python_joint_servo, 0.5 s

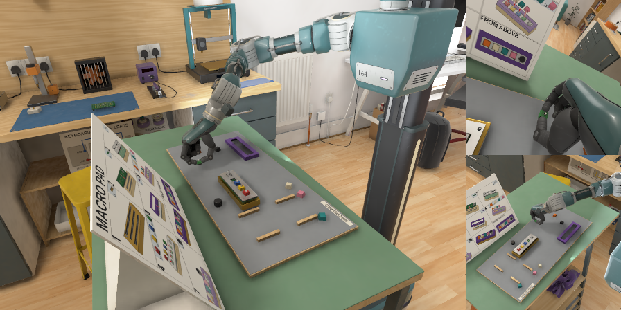R joints 74 45 -89 99 42 -63 82, 619 -122 39, 5 17 -98, 98 -22 1, 3, tips 18 34 106, 18 58 109, 7 44 65, -10 41 58, -21 41 52. Torso joints 706. Base. Camera 846 636 501, -36 -80 -49, -90 44 -6
arm.servo_j([1.293, 0.786, -1.545, 1.736, 0.727, -1.091, 1.435])
arm.gripper.move(0.003)
arm.move_thumb(0.018, 0.034, 0.106)
arm.move_index(0.018, 0.058, 0.109)
arm.move_middle(0.007, 0.044, 0.065)
arm.move_ring(-0.010, 0.041, 0.058)
arm.move_little(-0.021, 0.041, 0.052)
torso.move(0.706)
base.move(0.000, 0.000, 0.000)

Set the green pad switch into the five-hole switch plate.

arm.servo_j([1.368, 0.680, -1.539, 1.859, 0.782, -1.210, 1.440])
arm.gripper.move(0.000)
arm.move_thumb(0.018, 0.035, 0.104)
arm.move_index(0.018, 0.054, 0.106)
arm.move_middle(0.007, 0.045, 0.064)
